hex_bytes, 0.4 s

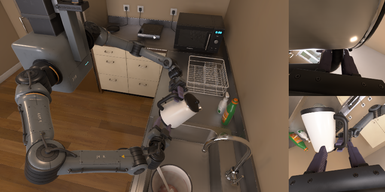R 96 675 513, 28 21 94, -77 -53 35, 51. L 185 647 663, -5 1 -100, 56 -83 -4, 27. Base. Camera 1917, 0 69 72, 100 -1 0

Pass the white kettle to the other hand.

71666C9DD67D6DD8AD739A5C8BB9B28E86A1750FFF800800800
